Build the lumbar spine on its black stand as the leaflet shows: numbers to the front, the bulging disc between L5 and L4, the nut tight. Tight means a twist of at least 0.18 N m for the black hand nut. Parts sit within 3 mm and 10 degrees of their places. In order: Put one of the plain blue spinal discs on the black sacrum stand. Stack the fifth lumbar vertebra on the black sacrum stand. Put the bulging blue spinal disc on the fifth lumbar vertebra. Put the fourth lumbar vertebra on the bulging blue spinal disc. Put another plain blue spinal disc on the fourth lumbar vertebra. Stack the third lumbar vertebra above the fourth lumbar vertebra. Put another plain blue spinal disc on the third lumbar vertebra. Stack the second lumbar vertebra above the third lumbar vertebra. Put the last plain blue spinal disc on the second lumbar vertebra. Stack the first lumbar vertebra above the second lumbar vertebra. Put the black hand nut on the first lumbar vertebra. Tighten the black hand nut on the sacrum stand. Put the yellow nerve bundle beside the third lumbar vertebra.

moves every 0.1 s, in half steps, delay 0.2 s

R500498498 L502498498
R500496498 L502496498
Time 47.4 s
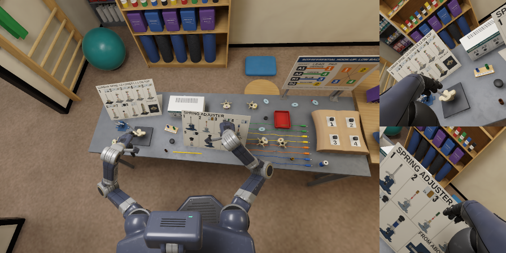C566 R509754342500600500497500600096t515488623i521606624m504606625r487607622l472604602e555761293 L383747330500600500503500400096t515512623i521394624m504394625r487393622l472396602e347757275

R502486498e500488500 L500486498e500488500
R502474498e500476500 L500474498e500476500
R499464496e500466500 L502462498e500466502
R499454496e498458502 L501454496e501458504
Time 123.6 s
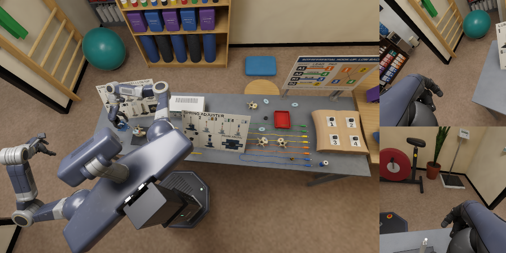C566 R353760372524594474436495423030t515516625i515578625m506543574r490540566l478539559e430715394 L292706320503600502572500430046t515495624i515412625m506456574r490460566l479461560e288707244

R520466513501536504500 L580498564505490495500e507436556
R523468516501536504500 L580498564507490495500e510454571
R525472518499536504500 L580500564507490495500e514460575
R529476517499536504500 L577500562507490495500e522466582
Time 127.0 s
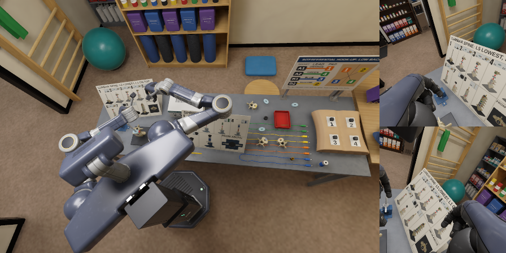C566 R404740404470595495433483573030t515516625i515578625m506543574r490540566l478539559e508697353 L372749386510593536596500472046t515495624i515412625m506456574r490460566l479461560e329697317

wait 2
B497496495
L499498496 B493489485
B488482474
B482475465
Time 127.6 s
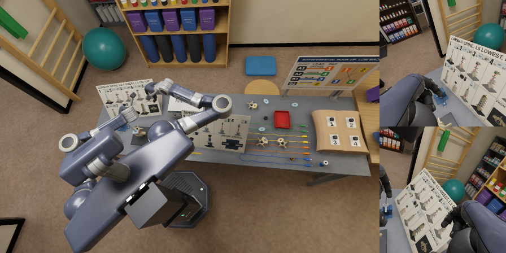C566 R405740404470595495434483573030t515516625i515578625m506543574r490540566l478539559e509696353 L373749386511593536596500472046t515495624i515412625m506456574r490460566l479461560e330697317

B477468456
B473462447
L504498497 B469457440
B465454434
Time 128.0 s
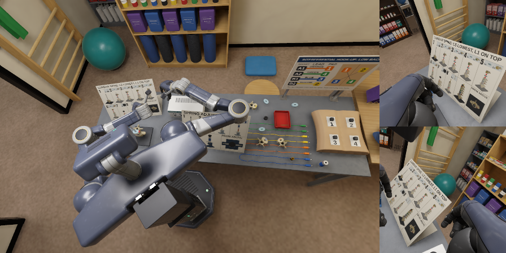C566 R432740406470595498442483579030t515516625i515578625m506543574r490540566l478539559e530697343 L399749391515593535592500462046t515495624i515412625m506456574r490460566l479461560e349697327

B462451429
L499498494500500500500 B460448425
B459447423
B459447423
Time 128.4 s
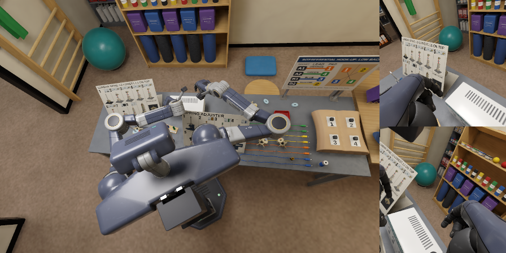C566 R484741402470595504459483590030t515516625i515578625m506543574r490540566l478539559e568697320 L449749394521593531583500444046t515495624i515412625m506456574r490460566l479461560e387697341

B460447424
B461448426
B463451429
B466455434
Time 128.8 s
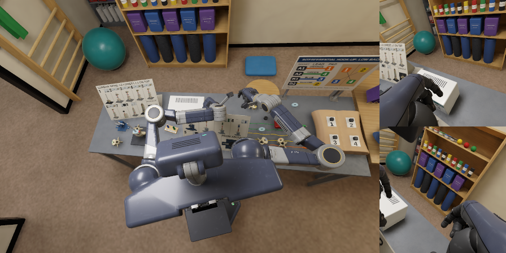C566 R544740382471595511481483597030t515516625i515578625m506543574r490540566l478539559e605696284 L508749383528593525567500426046t515495624i515412625m506456574r490460566l479461560e434697347

B469459441
B473464449
B478469457
B483476466
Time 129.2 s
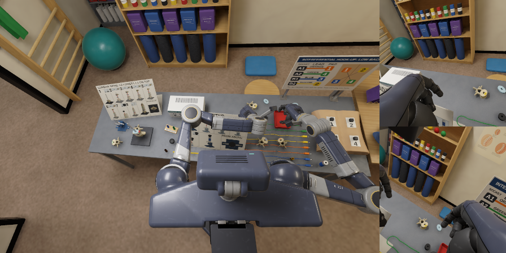C566 R590740355474595517502483598030t515516625i515578625m506543574r490540566l478539559e630696247 L554749363532593519551500414046t515495624i515412625m506456574r490460566l479461560e474697343

B489483476
B494490486
L494498501
hold
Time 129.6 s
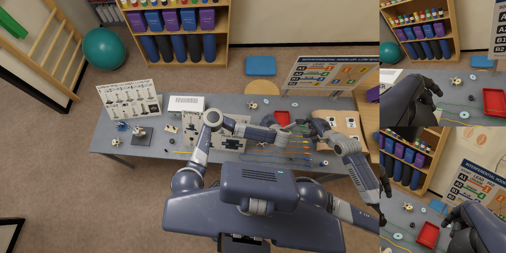C566 R612740337476595520512482598030t515516625i515578625m506543574r490540566l478539559e640696225 L577749349534593515541500409046t515495624i515412625m506456574r490460566l479461560e495697338

hold
hold
hold
hold
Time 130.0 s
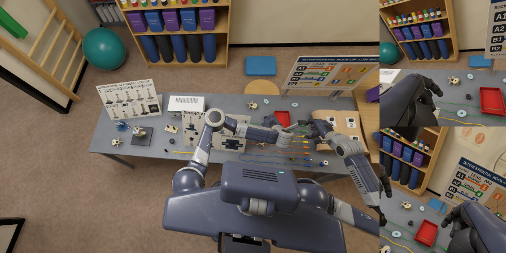C566 R612740336477595520513483598030t515516625i515578625m506543574r490540566l478539559e640696224 L578749349534593515540500408046t515495624i515412625m506456574r490460566l479461560e497697337

hold
hold
hold
hold
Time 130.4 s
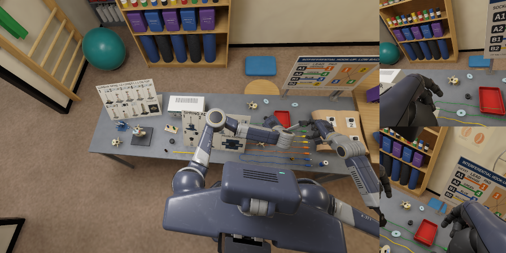C566 R613740335477595520513483598030t515516625i515578625m506543574r490540566l478539559e640697223 L579748348534593515540500408046t515495624i515412625m506456574r490460566l479461560e498697337

L495516497
L493540497
L493568497
L496588499e508544497
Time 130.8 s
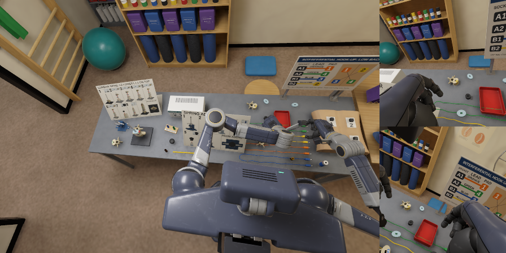C566 R613740336477595520513483598030t515516625i515578625m506543574r490540566l478539559e640696223 L578750348534593515540500408046t515495624i515412625m506456574r490460566l479461560e498698337

L498596498e509544494
L498596498e509548492
L498598498e507552491
L497596496e512552486
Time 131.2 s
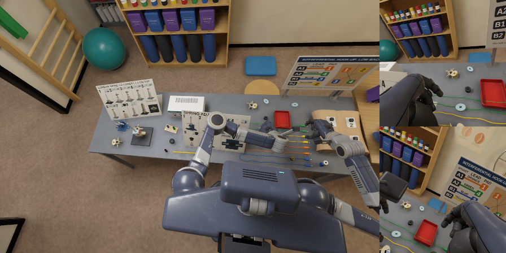C566 R613740336477595520513483598030t515516625i515578625m506543574r490540566l478539559e640696223 L578768348534593515540500408046t515495624i515412625m506456574r490460566l479461560e498707337

L497596496e512552484
L498594498e513550482
L498586498e515548479
L498574498e513540480
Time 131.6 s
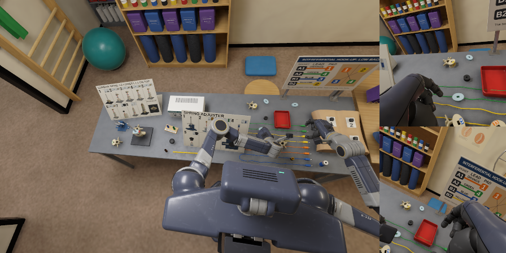C566 R613740336477595520513483598030t515516625i515578625m506543574r490540566l478539559e640696223 L578790348534593515540500408046t515495624i515412625m506456574r490460566l479461560e501718334

L496556499e510530484
L498536498e508520488
L498516498
hold
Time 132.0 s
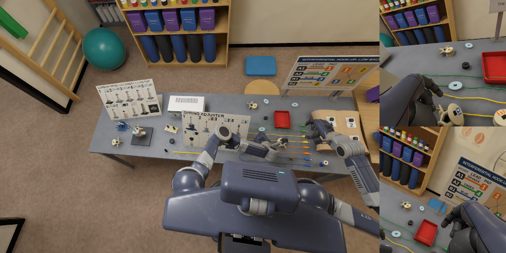C566 R613740336477595520513483598030t515516625i515578625m506543574r490540566l478539559e640696223 L578807348534593515540500408046t515495624i515412625m506456574r490460566l479461560e503727330

hold
L500504502500498500500
L503512508500496500500
L506518511500496498500
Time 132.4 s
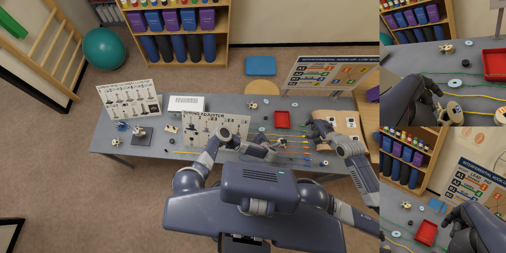C566 R613740336477595520513483598030t515516625i515578625m506543574r490540566l478539559e640696223 L578810348534593515540500408046t515495624i515412625m506456574r490460566l479461560e503728329

L507522515500496498500
L506528513500496500500
L503528508500496500500
L500524502
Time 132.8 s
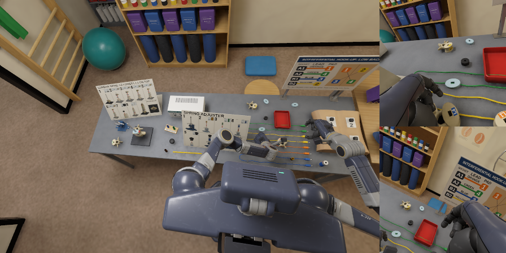C566 R613740336477595520513483598030t515516625i515578625m506543574r490540566l478539559e640696223 L580815351534593516543499410046t515495624i515412625m506456574r490460566l479461560e505731327

L498520500
L498514498
L498508498
L498504498
